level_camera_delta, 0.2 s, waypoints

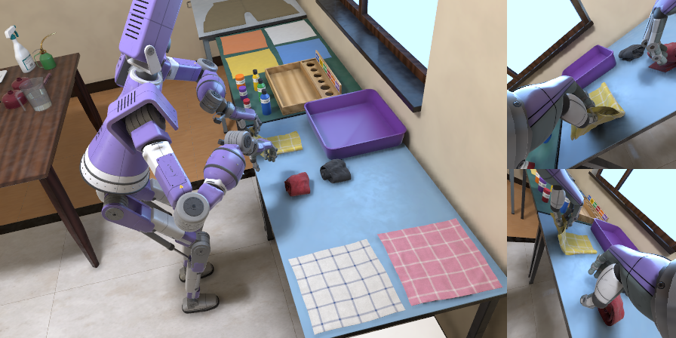R -102 1013 1180, 4 100 5, 59 -6 81, 46, tips 15 16 124, 21 77 125, 4 77 125, -13 78 122. L -137 1020 1372, 16 99 2, -97 16 -18, 0, tips 15 -42 123, 21 -55 125, 4 -56 124, -13 -51 122. Base. Camera 1876, -9 66 75, 99 13 0

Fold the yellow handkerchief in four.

R500500500500500500501t500500500m500500500r500500500 L521492503499501505501t502489496i499508497m500501499r500500500 B500500500
